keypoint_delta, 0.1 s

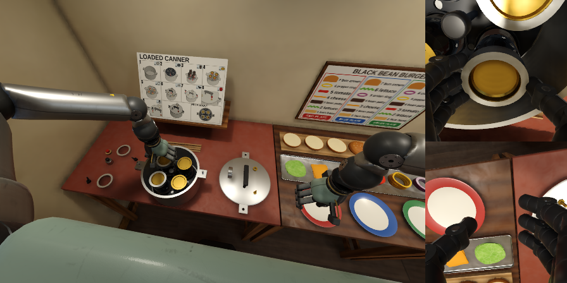R 340 581 175, 0 100 1, -98 -1 22, 45, tips 0 -30 145, 23 32 147, 0 32 147, -23 33 147. L -224 648 387, 2 100 7, -100 2 0, 67, tips 0 41 145, 23 -38 146, 0 -43 146, -23 -37 146. Base. Camera 1590, 0 80 60, 100 0 0

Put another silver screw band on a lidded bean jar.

R500500500504500500495500502t500500500i500500500m500500499r500501500 L499501500496500500505499500t500500500i500499500m500499500r500499500 B500500500
